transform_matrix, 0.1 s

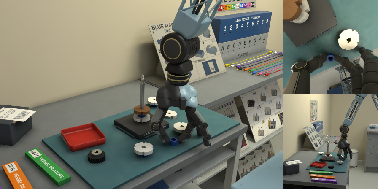R 494 34 33, 0 0 -100, -51 -86 0, 20, tips 0 -23 175, 30 94 176, 0 20 177, -30 94 176. Camera -60 639 505, 70 -60 -38, -65 -76 2
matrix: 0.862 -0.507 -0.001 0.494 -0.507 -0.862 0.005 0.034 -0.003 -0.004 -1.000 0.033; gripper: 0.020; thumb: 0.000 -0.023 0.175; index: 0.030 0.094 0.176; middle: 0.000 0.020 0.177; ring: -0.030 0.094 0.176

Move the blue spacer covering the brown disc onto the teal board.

matrix: 0.862 -0.506 -0.001 0.494 -0.506 -0.862 0.004 0.034 -0.002 -0.003 -1.000 0.033; gripper: 0.007; index: 0.030 0.095 0.176; ring: -0.030 0.095 0.176
